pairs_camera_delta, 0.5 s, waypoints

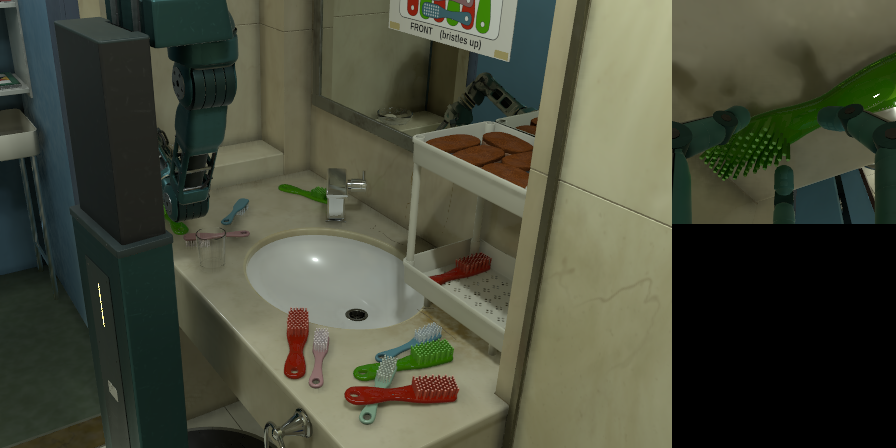R -460 -46 1966, -9 84 54, -52 42 -74, 65, tips 0 -41 153, 35 20 152, -35 20 153. Base. Camera 855, 3 -90 -43

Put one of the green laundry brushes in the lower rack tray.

position x=-1 y=+1 z=+1 rotation rx=+0.1 ry=+0.4 rz=+0.4 grip=-25 thumb thumb_x=+0 thumb_y=+13 thumb_z=+0 index index_x=-11 index_y=-6 index_z=+1 middle middle_x=+11 middle_y=-6 middle_z=+0 | base forward=+0 left=+0 turn_left=+0.0
